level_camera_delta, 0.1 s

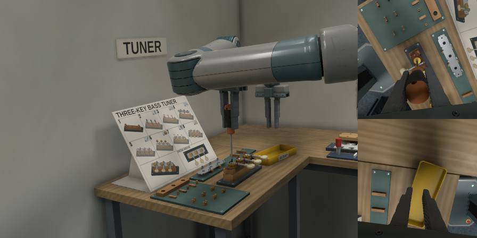R 367 348 1573, 1 100 -1, 81 -1 -59, 22. L 157 274 1285, 0 100 0, -57 0 82, 33. Base. Camera 475, -1 19 98, 100 6 0

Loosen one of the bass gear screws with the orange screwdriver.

R500500500 L500495500500490500490 B500500500
